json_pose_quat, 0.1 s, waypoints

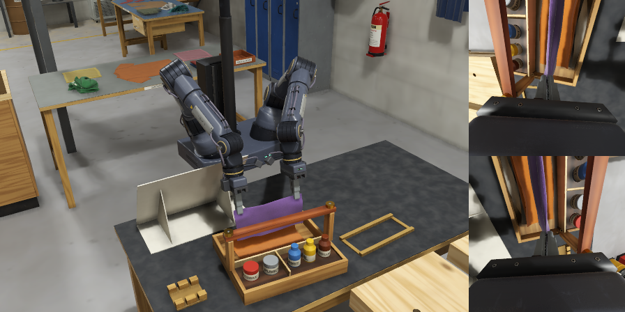R 543 -309 190, 27 -5 -96, 95 -17 27, 3. L 580 -103 190, 26 -5 -96, -95 18 -26, 2. Base. Camera 1605 -924 1060, -76 44 -48, 52 86 -4
{"right": {"position": [0.543, -0.309, 0.190], "rotation": [0.105, 0.761, 0.634, 0.087], "gripper": 0.003}, "left": {"position": [0.580, -0.103, 0.190], "rotation": [0.084, -0.634, 0.762, -0.103], "gripper": 0.002}, "base": [0.000, 0.000, 0.000]}

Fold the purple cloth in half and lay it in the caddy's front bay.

{"right": {"position": [0.556, -0.312, 0.183], "rotation": [0.098, 0.762, 0.634, 0.081], "gripper": 0.004}, "left": {"position": [0.592, -0.105, 0.184], "rotation": [0.080, -0.634, 0.763, -0.099], "gripper": 0.000}}
